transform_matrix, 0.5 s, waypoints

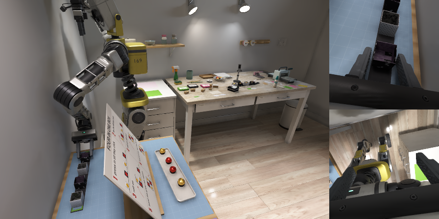R 228 -170 1310, 0 0 -100, 0 -100 0, 110. L 259 384 803, 2 83 -56, 100 -2 0, 46. Base. Camera 80 1128 1372, -25 -86 -44, -96 28 -1
right matrix: 1.000 -0.002 -0.001 0.228 -0.002 -1.000 0.001 -0.170 -0.001 -0.001 -1.000 1.310; gripper: 0.110
left matrix: 0.014 1.000 0.020 0.259 0.558 -0.025 0.830 0.384 0.830 0.000 -0.558 0.803; gripper: 0.046
base: 0.000 0.000 0.000

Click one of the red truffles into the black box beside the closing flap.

left matrix: -0.274 0.955 -0.112 0.251 0.633 0.266 0.727 0.404 0.724 0.128 -0.678 0.886
